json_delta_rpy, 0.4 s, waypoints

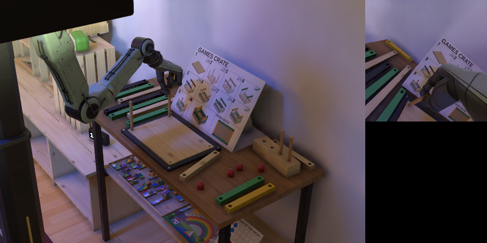R 628 122 142, 0 -3 -100, 100 -2 0, 0, tips 13 45 148, 29 61 151, 8 53 84, -13 50 74. Base. Camera -605 -1615 1289, 51 68 -52, 80 -60 0

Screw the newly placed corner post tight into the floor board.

{"arm": {"position": {"x": 0.4, "y": -0.5, "z": 0.0}, "thumb": {"thumb_x": 6.9, "thumb_y": 6.0, "thumb_z": -2.1}, "index": {"index_x": -3.4, "index_y": -2.6, "index_z": -1.9}, "middle": {"middle_x": 0.0, "middle_y": -0.1, "middle_z": -0.4}, "ring": {"ring_x": 0.0, "ring_y": 0.0, "ring_z": 0.1}}}
